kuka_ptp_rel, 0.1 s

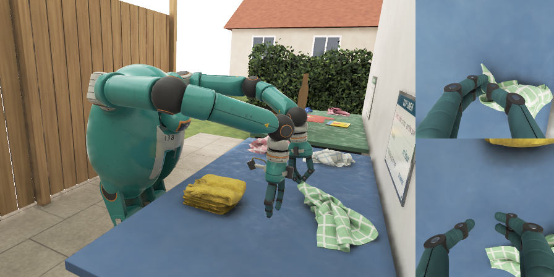R joints 98 42 -95 63 105 -73 -52, 589 -169 898, 0 1 -100, 0 100 1, 35, tips 0 -27 145, 12 25 147, -12 26 147. L joints 97 36 -93 61 -86 65 36, 629 114 890, 21 -2 -98, 96 -18 21, 0, tips 0 0 145, 12 -2 146, -12 -5 147. Torso joints 477. Base. Camera 740 -909 1290, -43 87 -26, 89 45 4

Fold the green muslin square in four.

R: GRIP(34.7)
L: PTP_REL {A1 0.87, A2 2.10, A3 -0.93, A4 3.61, A5 0.88, A6 0.27, A7 2.16}
